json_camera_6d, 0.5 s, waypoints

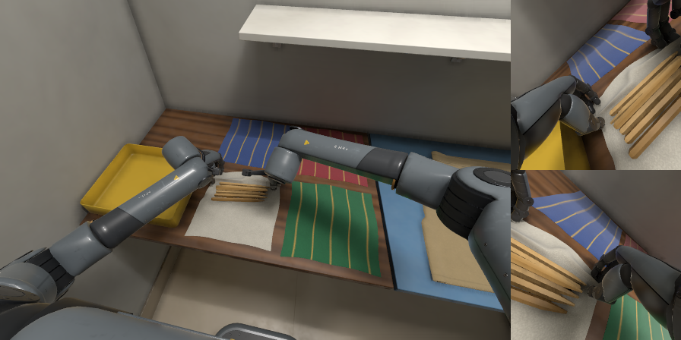R 62 46 757, -1 68 74, 16 -72 67, 14, tips 16 33 123, 26 69 124, 6 58 124, -13 40 67. L -137 23 775, 1 68 73, -29 70 -65, 21, tips 17 -30 123, 26 -73 124, 6 -61 124, -13 -40 67. Base. Head 11 50. Camera 628, 0 -64 -77
{"right": {"position": [0.062, 0.046, 0.757], "rotation": [-0.987, -0.125, 0.102, 0.161, -0.725, 0.670], "gripper": 0.014, "thumb": [0.016, 0.033, 0.123], "index": [0.026, 0.069, 0.124], "middle": [0.006, 0.058, 0.124], "ring": [-0.013, 0.040, 0.067]}, "left": {"position": [-0.137, 0.023, 0.775], "rotation": [0.958, 0.206, -0.200, -0.287, 0.702, -0.652], "gripper": 0.021, "thumb": [0.017, -0.030, 0.123], "index": [0.026, -0.073, 0.124], "middle": [0.006, -0.061, 0.124], "ring": [-0.013, -0.040, 0.067]}, "base": [0.000, 0.000, 0.000], "head": [0.199, 0.881]}

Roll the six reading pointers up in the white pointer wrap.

{"right": {"position": [0.062, 0.057, 0.761], "rotation": [-0.987, -0.120, 0.107, 0.161, -0.685, 0.710], "gripper": 0.004, "thumb": [0.016, 0.039, 0.123], "index": [0.026, 0.072, 0.125], "middle": [0.006, 0.048, 0.124], "ring": [-0.013, 0.040, 0.067]}, "left": {"position": [-0.141, 0.036, 0.780], "rotation": [0.958, 0.204, -0.199, -0.285, 0.656, -0.699], "gripper": 0.011, "thumb": [0.017, -0.038, 0.124], "index": [0.026, -0.076, 0.125], "middle": [0.006, -0.052, 0.125], "ring": [-0.013, -0.040, 0.067]}, "base": [0.000, 0.000, 0.000], "head": [0.200, 0.881]}
